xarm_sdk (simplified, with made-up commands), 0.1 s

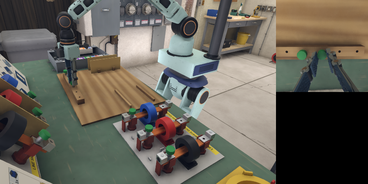R 605 -143 74, 0 0 -100, -21 98 0, 25. Base. Camera 816 727 491, -50 -72 -48, -83 55 5
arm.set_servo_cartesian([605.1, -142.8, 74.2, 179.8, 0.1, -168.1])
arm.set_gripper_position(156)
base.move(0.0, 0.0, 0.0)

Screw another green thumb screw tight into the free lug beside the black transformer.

arm.set_servo_cartesian([604.7, -141.5, 100.0, 179.8, 0.1, -167.6])
arm.set_gripper_position(4)
base.move(-0.1, 0.0, 0.0)
